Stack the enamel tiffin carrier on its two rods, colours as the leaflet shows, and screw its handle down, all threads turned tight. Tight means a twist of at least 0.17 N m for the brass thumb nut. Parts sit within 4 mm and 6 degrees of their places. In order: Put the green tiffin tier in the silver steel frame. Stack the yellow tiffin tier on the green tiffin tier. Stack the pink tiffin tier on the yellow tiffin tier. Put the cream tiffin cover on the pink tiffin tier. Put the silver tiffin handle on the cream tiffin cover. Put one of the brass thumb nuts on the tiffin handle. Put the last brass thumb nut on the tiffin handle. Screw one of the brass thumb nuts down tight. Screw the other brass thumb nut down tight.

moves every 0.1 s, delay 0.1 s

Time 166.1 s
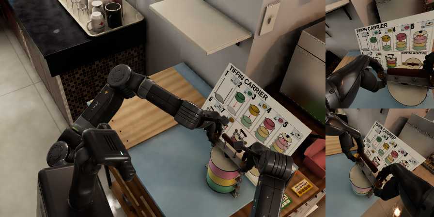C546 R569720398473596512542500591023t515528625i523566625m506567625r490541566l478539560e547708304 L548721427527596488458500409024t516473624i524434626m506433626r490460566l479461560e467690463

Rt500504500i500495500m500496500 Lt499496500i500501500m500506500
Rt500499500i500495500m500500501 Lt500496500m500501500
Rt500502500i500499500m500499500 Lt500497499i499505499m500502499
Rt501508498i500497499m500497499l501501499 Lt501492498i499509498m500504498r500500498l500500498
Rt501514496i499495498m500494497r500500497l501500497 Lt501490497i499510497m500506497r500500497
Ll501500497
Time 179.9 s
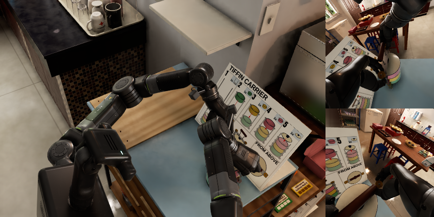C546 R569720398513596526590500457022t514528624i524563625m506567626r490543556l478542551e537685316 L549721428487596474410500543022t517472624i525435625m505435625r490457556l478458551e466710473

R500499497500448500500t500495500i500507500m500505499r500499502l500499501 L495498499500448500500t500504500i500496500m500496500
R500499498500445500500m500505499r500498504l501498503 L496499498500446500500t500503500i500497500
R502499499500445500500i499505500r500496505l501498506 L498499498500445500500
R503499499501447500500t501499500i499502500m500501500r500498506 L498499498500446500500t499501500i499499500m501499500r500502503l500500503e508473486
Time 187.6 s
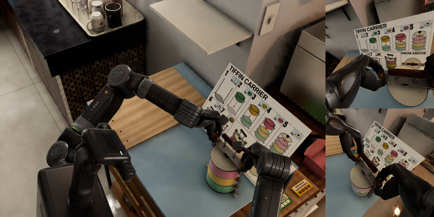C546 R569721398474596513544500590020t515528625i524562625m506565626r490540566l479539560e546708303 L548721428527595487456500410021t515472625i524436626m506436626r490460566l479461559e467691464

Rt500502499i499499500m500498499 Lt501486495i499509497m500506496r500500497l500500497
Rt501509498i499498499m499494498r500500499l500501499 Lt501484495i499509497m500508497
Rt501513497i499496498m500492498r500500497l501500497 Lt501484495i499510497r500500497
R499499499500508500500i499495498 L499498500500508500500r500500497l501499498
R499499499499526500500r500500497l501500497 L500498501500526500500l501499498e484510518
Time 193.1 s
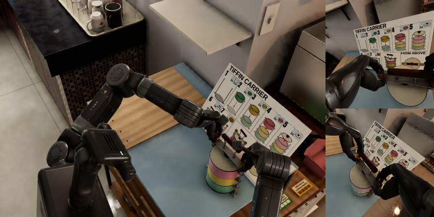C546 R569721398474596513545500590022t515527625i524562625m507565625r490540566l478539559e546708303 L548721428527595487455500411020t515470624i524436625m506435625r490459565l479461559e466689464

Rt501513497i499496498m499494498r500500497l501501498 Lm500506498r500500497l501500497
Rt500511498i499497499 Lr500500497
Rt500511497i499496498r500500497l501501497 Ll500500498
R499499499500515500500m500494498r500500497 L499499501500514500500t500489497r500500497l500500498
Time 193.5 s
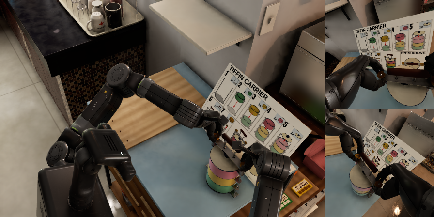C546 R568721397474596513544500590019t515530624i524562625m506565625r490540564l479540558e546708303 L548721428527596487455500411019t516470624i524436625m506435625r490460562l479461556e466689464

R499499499500534500500r500500497l500500498 L500499502500534501500
R498499499500548499500r500500497l500500498 L500498503500548500500t500488497i499506499r500499497l500499498
R497499499500553499500t501511497i499495499r500500497l500500498 L501499503500553500500t501487496i499507498m499507497r500499497l500499498e481528526
R497499499500554500500t501514496i499494499m500493498l500501498 L502499502500555499500t501485495i499508498m499508497l500499498
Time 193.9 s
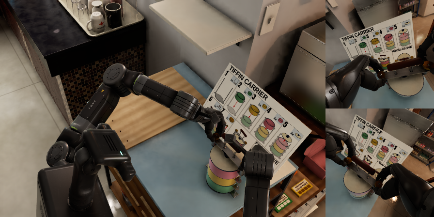C546 R568721398483596523581500559018t515530624i524562625m506565625r490540560l479540555e544701298 L548721428517596477419500441019t516470624i524436625m506435625r490459559l479460553e459698473

R497499500501554500500t501515495i499493498m500492497r500501497l500501498 L502498502500554499500r500499498
R498499500500553500500l500501498 L502498501499553499500l500499499
R497499500500554500500l500501498 L503498500499554500500t500485496r499499499
R497499500500550500500r499501499e486480548 L503498500499550500500e529514484
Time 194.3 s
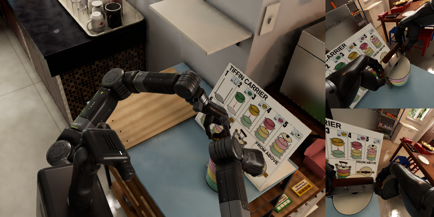C546 R568721398501596529600500498018t515530624i524561625m507565625r490541557l478541553e541693306 L549721428499596472400499502019t516469624i524436625m506436625r490458556l478459552e460706476

R498498499500532500500 L501498499499532499500
R498498499500513500500
Rt502513497i499496499r500502499l500500499 L499498498500503500500t497485495m501506498r500499499
Rt502510498i499497499m499494498 L499498498500501500500
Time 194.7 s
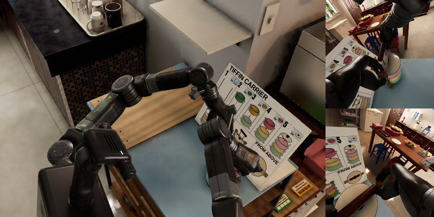C546 R569721398514596526588500452018t514530624i524561625m507565625r490542556l478542551e538687319 L549721429487596474412500547019t518470625i525436626m505436625r490458556l478459551e468709472

hold
R499499499
hold
hold
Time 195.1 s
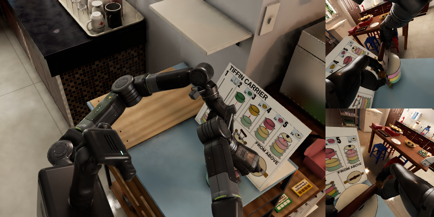C546 R569721398514596526588500453018t515530624i523562625m506565625r490543556l478542551e538687319 L549721429487596474412500547019t517470624i525436626m505436625r490457556l478459551e468709472

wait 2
Rt501507498i500497499m500495498e498497501 Lt497489497i498506499m501504499
R499498498500501500500t500502500i500499500m500499500 L499498498500501500500t499497499i499502499m500501499
Rt500499500i500501500m500501500e496493501 Lt500501500i500499500m500499500
R499499499500498500500t500499500i500502500m500501500 L499498498500498500500t500501500i500499500m500499500
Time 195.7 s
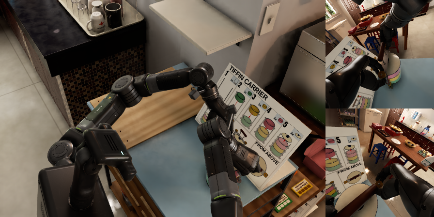C546 R569721398514596525588500452020t515529625i524563625m506566626r490543556l478542551e537686319 L549721429487596475412500548021t517471625i524435626m505435625r490457556l478459551e468710471

R499499499500480500500t500498500i500502500m500502500 L498498499500480500500t500502500i500498500m500498500
R500500498500460501500t500498500i500503500m500502500 L497500500500461501500t500502500i500497500m500497500
R501499497501449500500t500494500i500505500m500505500r500499502l500499501 L496499499500450500500t500505500i500495500m500495500r500501502l500500502e472483513
R501498498501447500500t500495500r500498504l500499504 L496499498500448500500t499504500m501496500r500501504e480477505
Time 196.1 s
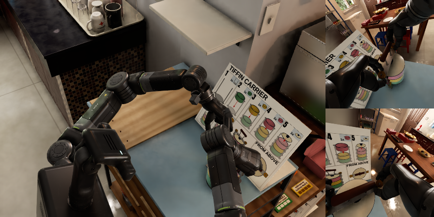C546 R568721398501596529600500495027t515526625i524567625m506569626r490543556l478542551e540689307 L549721428498596471400500506027t517474625i525432626m505432625r490457556l478459551e460706476

R501498499501448500500t500497500r500497505l501498506 L496499498500448500500t498503500r500502507l501502505e492474496
R502498500501448500500m500499500r500499506l501500504 L497499498500447500500i499500500l500501503e504473487
R502499500501448500500i500501500l501500502 L498499497500447500500r500500503l501503504
R502499500501448500500r500501504l500500502 L498499497500447500500r500500502l501501503e523471470
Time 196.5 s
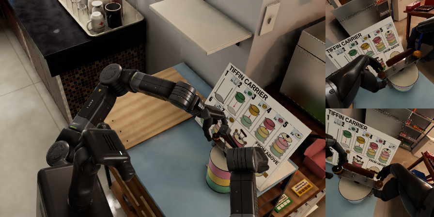C546 R568721398482596522578501562032t515523625i524570625m506571626r490541563l478540556e544700298 L548721428518596477421500438032t515477625i524430626m506430625r490459563l478460556e460695472

R501499500501453500500r500500502e511533520 L498499497500453500500r500500502
R500499500501471500500r500500502 L498498498500471500500r500501503
Rl500500501 Lr500500502l500500501
Rr500499501 Ll500500501
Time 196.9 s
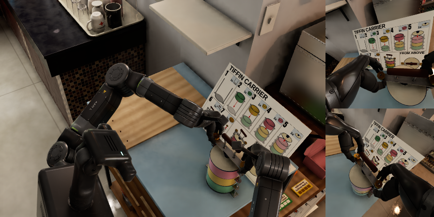C546 R569721397474596513545500589032t515523625i524570625m506570626r490541565l478540558e546708303 L549721428526596487455500411032t515477625i524430626m506430625r490460565l479461559e466688464

Rl501500501 Lr500500501
hold
hold
Rl500499501
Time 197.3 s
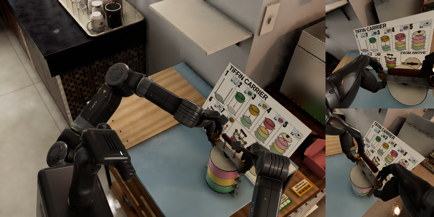C546 R568721397474596513545500589032t515523625i524570625m506570626r490540566l479540559e546708303 L548721428526596487455500411032t515477625i524430626m506430625r490460566l479461559e466688463

R499499501
hold
hold
hold
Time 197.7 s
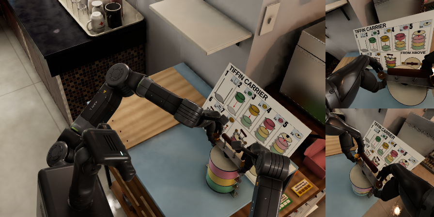C546 R568721398474596513545500589032t515523625i524570625m506570626r490540566l478539560e546708303 L548721428526596487455500411032t515477625i524430626m506430625r490460566l479461559e466688463

Rt500505500i500497500m500496500 Lt500495500i500505500m500503501
Rt500506500i500496500m500494500 Lt500494500i500506500m500504501
Ri500496500 Lt500494500i500506500m500505500
Rt500505500i500496500m500494500 Lt500495500i500507500m500506500
Rt500500499i500496500m500499499 Lt499500500i500502500m500506500
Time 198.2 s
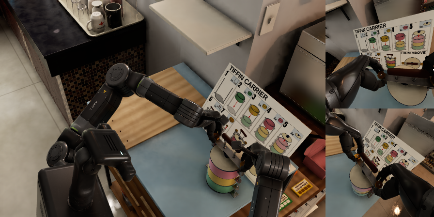C546 R568721398474596513545500589022t515528625i524566625m506565626r490540566l478539560e546708303 L548721428526596487455500411022t515471625i524435626m506434626r490460566l479461559e466688463

Ri500496500 Lt500498499i500503499m500501499
R499499499i500496500m500500499 Lt500491497i499505498m500503498r500500499
Ri500496500 Lt501485495i499508497m500505497r500500497l501500498
Rt500499500i500495500 Lt501484496i499509498m500506498
Rt500503499i499499499m500498499 Lr500500497l501500497
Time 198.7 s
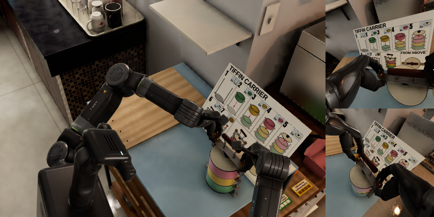C546 R568721398474596513545500589021t515528624i524562626m506566625r490540566l478539560e546708303 L548721428526596487455500411019t516470624i524436626m506435625r490460564l479461558e466688463

Rt501506499i499497499m500496499r500500498l501501498 Lm500507497r500500497l501500497
Rt501508499r500500497 Li498509497r500500497
R499499499500506500500t501508499i499495499m500496499l501500497 L499499500500506500500r500500497l500500498
R499499499500524500500t501508498i499495498m500495498r500500497l501500498 L500499501500524500500r500500497l500500498
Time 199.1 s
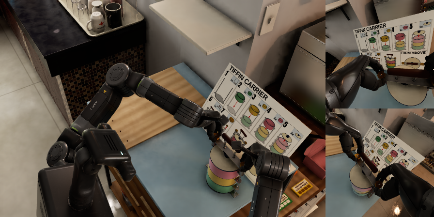C546 R568721398474596513546500589019t515529624i524562626m506565625r490540564l479540558e546708302 L548721428526596487454500411019t516470624i524437626m506436625r490460561l480461555e465689464

R498499499500542500500r500500497l500500498 L500499502500542500500t501484495l500500498
R497499499500552499500t500510498i499494498m500493498l500500498 L500499503500552499500r500499497l500499498e479529529
R497498500500554500500t501512497i499493498r500500497l500500498 L501499502500554499500
R497498500500554500500t501514497i499492498m499492498l500501498 L502498502500554499500
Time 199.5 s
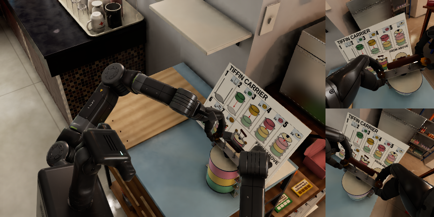C546 R568721398485596525586500550018t515530624i524561625m507565625r490540561l479540555e544700299 L548721428514596475414500450018t516469624i524437626m506436625r490460558l479461552e458699474

R497499500500553500500t502514496m499491497r500501497l500501498 L502498502500553499500e507524505
R497499500500553500500l500501498 L503498501499553500500i498510497r499499499l500499499
R497499500500554500500l500501498e485475550 L503498500499554500500
R498499500500542500500r500501499e484478541 L502499499499542499500
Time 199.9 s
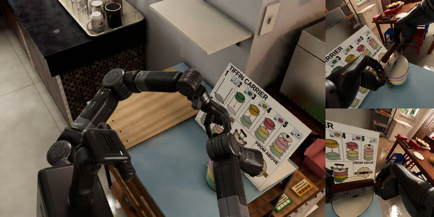C546 R569721398504596529599500488017t515530624i524560625m506564626r490540558l479541553e541692309 L549721428496596472401499512019t516470624i524436626m506436625r490459557l479460552e461706475

R498498500499522500500 L500498499499522499500r500498499l500499499
L499498498t497489497i499508498m500504499
Rr499501499 Lt497488496i498509497
Rt502510498i499496499m500494498 Lt497486496i498510497m501505499
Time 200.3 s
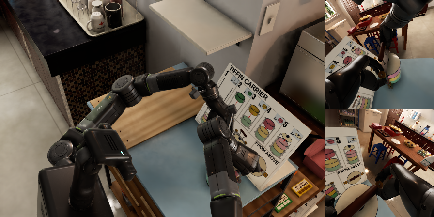C546 R569721398514596525587500451017t514530624i524560625m506564626r490541557l478541552e537686320 L549721429486596474412500548019t518470625i525436626m505436624r490457556l478458550e468709471

Lt498484495i498511497
Rr500501499 Lt498484495
Ri499495498m500493497 Lt497484495
R498498499
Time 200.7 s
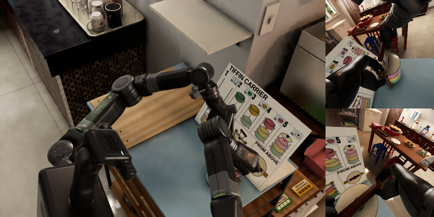C546 R569721398514596525588500452018t514530624i524561626m506565626r490542556l478541551e537686320 L549721429486596474412500548019t517470624i525436626m506436625r490457556l478458550e468709471

hold
Rt502510497
Rt503512496i499494498m500492496
Rt503514496i499493498m500491496
Rt502510497i499495498m500493497 Lt498489497i498507498m500504499
Rt500503500i500499500m500498500 L499498498500501500500t499497499i499502499m500501499
Rt500499500i500501500m500501500 Lt500501500i500499500m500499500
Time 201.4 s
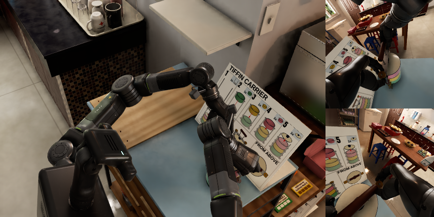C546 R568721398514596525588500452018t514530624i524561625m506565626r490543556l478541551e537686320 L549721429486596474412500548020t517471625i524436626m505436625r490457556l478458550e468709471

R499498499501501500500t500498500i500501500m500501500 Lt500501500i500499500m500498500
R499499499501496500500t500498500i500502500m500502500 L498499499500496500500t500501500i500498500m500498500
R499499499500478500500t500497500i500502500m500502500 L497499500500478500500t500502500i500497500m500497500
R500499498500459500500t500495500i500508500m500505500r500499502l500500502 L496499500501459500500t500505499i500493499m501494500r500501502l500501501e472488515
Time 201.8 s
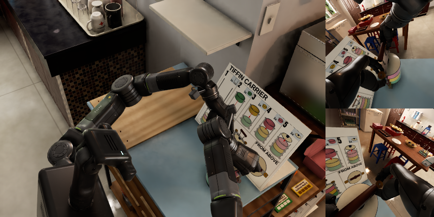C546 R568721398511596527593500462023t514528624i524564626m506568626r490543556l478541551e538687316 L549721429489596473408500538024t517473625i524434626m505434625r490457556l478458550e465709473

R500499497500450500500m500505499r500499504 L496499499500450500500t499504500i500495500m501496501r500502504l501503503e471480512
R500499497500447500500t501497500i499505500m500502499l501498505 L496498497500448500500r500503505l501502505
R501500498500447500500r500499506l500499503 L497500497499447500500t499501500i499500500r500501506
R502499499501448500500m500498500l501497504 L498499498500447500500t499500500l500499504
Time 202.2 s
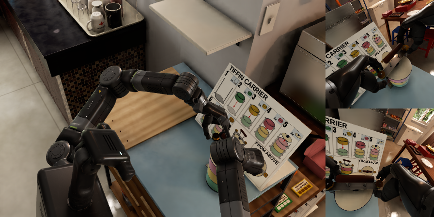C546 R567720398491596527595500531033t515523624i524570626m506572625r490541561l478540555e542695300 L548721428509596473405500469033t516477625i524429626m506429626r490460561l479461555e457700475

R502499499501447500500r500499505l501499503 L497499498500447500500r500500504l500499503
R502499500501447500500r500500502 L497498497500448500500r500500502l500500503e522472471
R501499500501455500500r500500502l500500502e509528518 L498498497500455500500r500500502
R500499500501474500500 L499498498501473500500r500500502
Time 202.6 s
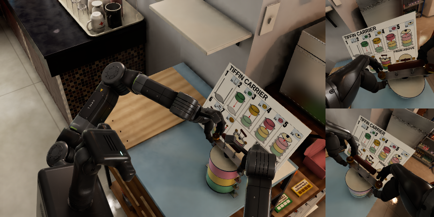C546 R568720397475596515552500585032t515523624i523570626m506570625r490540565l479539559e546706301 L548721428525595484447500415032t515477624i524429626m506429626r490459565l478460558e464689466

Rl500500501 Ll501500501
hold
R497499500500500500500
R498499500
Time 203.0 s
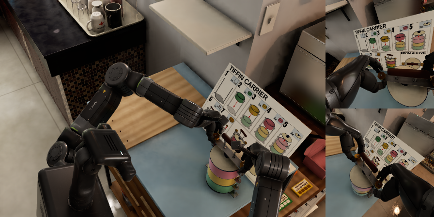C546 R568720397474596513545500589032t515523624i523570626m506570625r490540566l479539559e546708302 L548721428526596487455501411032t515477624i524429626m506429626r490459566l479461559e465688463

hold
hold
R500499500
hold
R499499500
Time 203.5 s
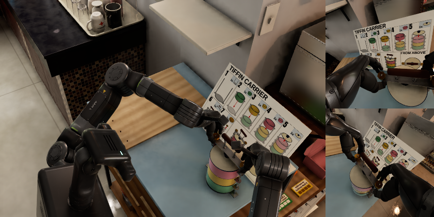C546 R568721397474596513546500589032t515523624i523570626m506570625r490540566l479539559e546708303 L548721428526596487454501411032t515477624i524429626m506429626r490459566l479461559e465688463

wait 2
Rt500504500i500495500m500496500 Lt500495500i500505500m500505500
Ri500494500m500495500 Li500506500m500506500
Rt500504500i500494500m500495500 Lt500495500i500506500m500506500
Rt500504500i500494500m500495500 Lt500495500i500506500m500506500
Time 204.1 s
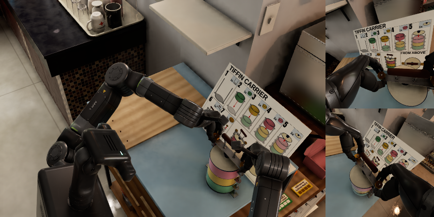C546 R568721397474596513546500589024t515527624i523565626m506566625r490540566l479539559e546708303 L548721428526596487454501411023t515473625i524435626m506435626r490459566l479461559e465688463

Rt500504500i500494500m500499500 Lt499500500i500506500m500506500
Rt500504500i500494500 Lt500498499i500502499m500502499
Rt500502499i500498499m500497499 Lt500491497i499504498m500504497r500500498l500500499
Rt501507498i499496498m500494498r500500499l500501499 Lt501484495i499506497m500506496r500500497l500500497
Rt501511497i499495498m500493498r500500497l501500497 Lt501483496i499507498m500507497
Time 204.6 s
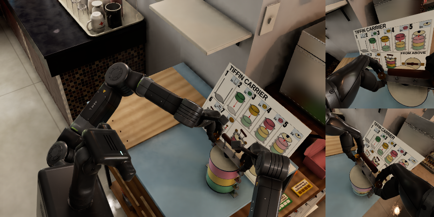C546 R568721398474596513546500589020t515529624i524561626m506565626r490540566l479539559e546708303 L548721428526596487454501411020t515472624i524437625m506436625r490459566l479460559e465688463

Lm500508497r500500497
R499499499500507500500i499494498r500500497l501501497 L498498500500507500500t501485496i499507498r500500497l501499498
R498499499500526500500m499493497r500500497l501500497 L499499501499526500500m499508497l501499498
R497499499500544500500t501511497 L500499502499543500500r500500497l500499498e478521528
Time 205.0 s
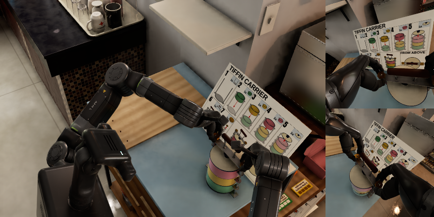C546 R568721398475596515552500586018t515530624i524561625m507564626r490540562l479540556e546707300 L548721428525596486448500415019t516470624i524437625m507436625r490460562l479460556e463690466

R497499499500552500500r500500497l500500498 L501499503500552500500
R497499499500554500500t501513496i499493498m500492497r500500497l500500498 L501498502500554499500r500500497l500500498
R497499499500554500500t502514496i499492498m500491497 L502498502499554499500
R497499500499553499500r500501498l500501498 L502498502499553499500t499486496i498508498r500499497l500499498
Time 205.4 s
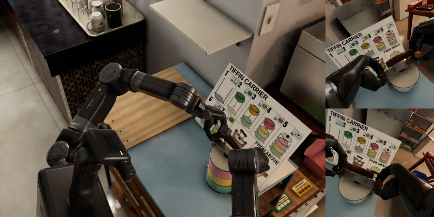C546 R568721398490595528595500531017t515530624i524560625m506565625r490540559l479539553e543697301 L549721428508596473405500469019t517470624i524437625m506436625r490460559l479459553e458701475

R496499500499555500500 L503498501500555499500e524530495
R496499501499555500500e483473553 L503498500500555499500
R497498500499539499500r499501499l500501499e483476539 L502499499499539500500
R498498500499519499500 L500498499499519500500r499499499l500500499
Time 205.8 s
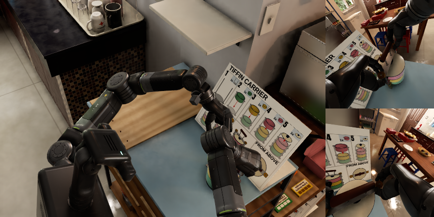C546 R568721398512596527591500459017t514530624i524560626m506564625r490541557l479540552e537687318 L549721429488596474409500541019t517471624i523436626m505437625r490459557l478458552e467709472

L499498498t498487496i499507498m501506498
Rt503514496r500501499l500501500 Lt498486495i499508497r500499499
Lt498485495i499509497r500499500
hold
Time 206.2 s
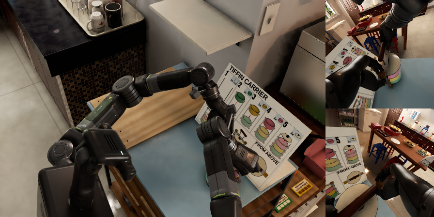C546 R568721398515596525587500451017t514530624i524560626m506565625r490542556l478542551e536686320 L549721429486596475413500549019t515470624i524436626m506437625r490458556l478458551e468710471

Rt503512497i498494498m500492497 Lt500488497i499508498r500499500
Rt501505499i499498499m500497499 Lt500495499i499503499m500502499
Rt500499500i500501500m500501500 Lt500501500i500499500m500499500r500501500
Rt500499500 Lr500501500
R499499499501499501500t500498500i500501500m500501500e498496500 Lt501502500i500498500m500498500
R499499499501484501500t500498500i500502500m500502500 L498499499500484500500t501502500i500498500m500497500
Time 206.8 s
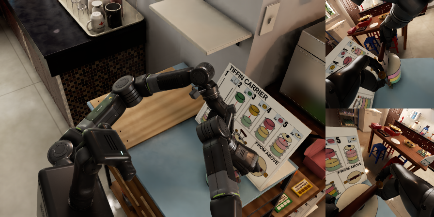C546 R568721398514596526588500452021t514529624i524562626m506567626r490542556l478542551e536685319 L549721429486596475413500549022t514472624i524434626m506436625r490458556l478458551e468710471

R500499498500463500500t500495500i500505500m500504500r500500501 L496499499500462500500t501504500i500495500m500494500
R500499497500449500500i500509499m500505499r500500503l500500503 L495499499500448500500t501505500r500501502l500501501
R501499497500445500500t501497500i500507499r500499504l501498505 L495499498500446500500t500503500r500501506l501502505
R502499498501445500500i500504500m500500499r500498507l501497504 L496499497500446500500r500501505l500502504
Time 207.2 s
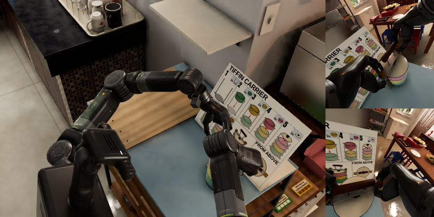C546 R567721398496596528599501510032t514524624i524570625m506572625r490542559l478541554e540691304 L548721429503596472401500490032t515477624i524430626m506430625r490459558l478460552e459705476

R502500498501447500500t501499500m500499500l501498504 L497499497500447500500
R502499499501448500500r500499505l500500503 L498499497500447500500m501500500r500500502l501502503e512470480
R502499500501447500500r500500502l500500503 L498499497500447500500r500500502l501501503
R501499500501454500500r500500502e510529517 L498498497500453500500
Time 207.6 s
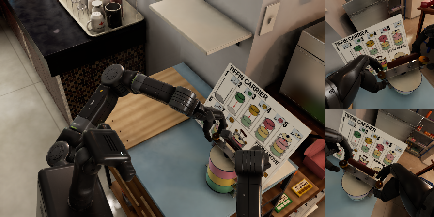C546 R568721398478596519567501575032t515523624i524571626m506571625r490540565l478540558e545703298 L548721428522596480433500426032t515477624i524429626m506430625r490459562l479462557e462694469

R500499500501472500500 L498498498500472500500r500500502
L498499499501489500500r500500502l500500501
Lr500500502l500500501
R498499500500500499500 L498498500
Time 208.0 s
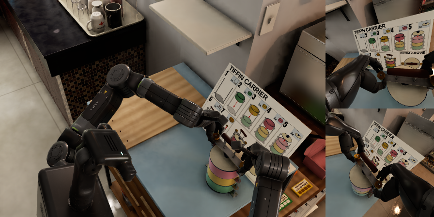C546 R568721397474596514546500589032t515523624i524571626m506571625r490540566l479539559e546707302 L548721428527596487454501411032t515477624i524429626m507430625r490459565l479462558e466690464

Lr500501501l500499501
hold
hold
Rt500503500i500495500m500496500 Lt500497500i500505500m500504500
Rt500504500i500494500m500495500 Lt500496500i500506500m500505500
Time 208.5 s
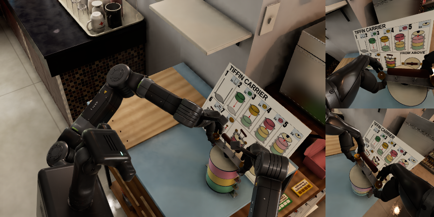C546 R568721397474596514546500589032t515523624i524571626m506571625r490540566l479539559e546707302 L548721428526596487454501411032t515477624i524429626m507430625r490460566l478461559e466690464

Ri500494500m500495500 Lt500496500i500506500m500505500
Rt500503500i500494499m500495500 Lt500496500i500507500m500505500
Rt500503500i500494500m500495500 Lt500496500i500507499m500505500
Ri500495500m500499500 Li499501499m499500500
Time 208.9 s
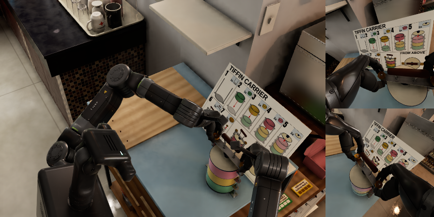C546 R568721398474596514546500589022t515527624i524563625m506565625r490540566l479539559e546707302 L548721428526596487454501411022t515473624i524436626m507435626r490460566l478461559e466690464

Rt500499500i499500500m500499499 Lt500496499i499504499m499502499
Rt500506499i499498499m500496499r500500499 Lt501490497i498506498m499504498r500499498l501500498
Rt501512497i499495498m500493498r500500497l500500497 Lt501485495i498510497m500508496r500500497
Rt501510498i499495498l501500497 Lt501486496m500508497l501500497
R499498499500506500500t501510497i499494498m499493497r500500497 L499499500500506500500t501486496i499511497r500500497
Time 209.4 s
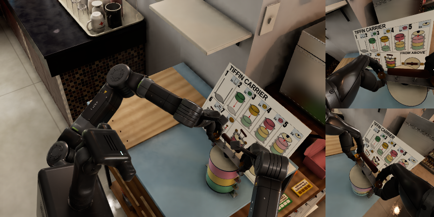C546 R568721398474596514546500589019t515529624i524561625m507564626r490540564l478539558e546707302 L548721428526596487454501411019t515471624i524437626m506437625r490460564l479461558e466690464

R498498499500524500500r500500497l501501498 L499499501499524500500r500500497l501500498
R497498498500542500500l501501498 L500499502499542500500r500500497l500500498
R497498499500552500500m500493498r500500497l500500498 L501499502500552500500i498510497r500500497l500500498e480527528
R497498499500554500500t501512497i499494498m500492497r500500497l500500498 L501499502500554500500
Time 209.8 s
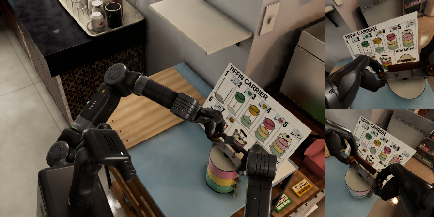C546 R568721398481596522576500564018t515529624i524561625m506564625r490540561l479540555e544701298 L548721428518596478423500436019t515471624i525437626m506437625r491460561l479461555e460697473

R497498499500554500500t501514496i499493498m500491497l500500498 L501499501500554500500r500499497l500499498
R497499500500553500500t502515496r500501497l500501498 L502499501499553499500
R497498500500554500500l500501498 L503499500499554499500
R497498501500555500500 L503499500500554499500r499499499l500499498
